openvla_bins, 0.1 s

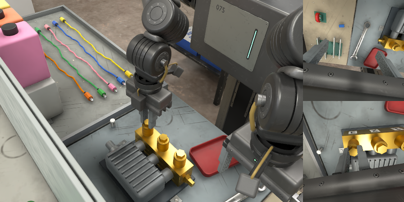R -9 53 722, -2 72 69, 74 47 -47, 18. L 169 155 469, -2 72 69, -59 -57 58, 110. Camera 650, 2 -72 -69

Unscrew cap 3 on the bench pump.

128 128 128 129 97 99 0 128 128 128 128 128 128 255
